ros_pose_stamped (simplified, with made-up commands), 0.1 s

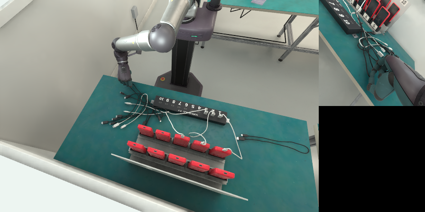R 418 -229 11, 7 5 -100, 92 38 9, 0, tips 18 38 106, 20 50 108, 6 45 63, -10 42 56, -22 42 51. Base. Camera 865 135 754, -42 -18 -89, -29 96 -6
pose: {position: {x: 0.4181, y: -0.2286, z: 0.0109}, orientation: {x: 0.555, y: 0.831, z: 0.042, w: 0.017}}
gripper: {position: 0.0000}
thumb: {thumb_x: 0.0176, thumb_y: 0.0376, thumb_z: 0.1064}
index: {index_x: 0.0196, index_y: 0.0499, index_z: 0.1080}
middle: {middle_x: 0.0062, middle_y: 0.0448, middle_z: 0.0629}
ring: {ring_x: -0.0097, ring_y: 0.0425, ring_z: 0.0560}
little: {little_x: -0.0219, little_y: 0.0419, little_z: 0.0510}
base: {forward: 0.0000, left: 0.0000, turn_left: 0.000}

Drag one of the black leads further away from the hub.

pose: {position: {x: 0.4154, y: -0.2597, z: 0.0144}, orientation: {x: 0.544, y: 0.838, z: 0.042, w: 0.016}}
thumb: {thumb_x: 0.0185, thumb_y: 0.0472, thumb_z: 0.1013}
index: {index_x: 0.0215, index_y: 0.0408, index_z: 0.1018}
middle: {middle_x: 0.0061, middle_y: 0.0445, middle_z: 0.0630}
ring: {ring_x: -0.0098, ring_y: 0.0422, ring_z: 0.0559}
little: {little_x: -0.0216, little_y: 0.0420, little_z: 0.0511}
base: {forward: 0.0001, left: 0.0001, turn_left: 0.000}
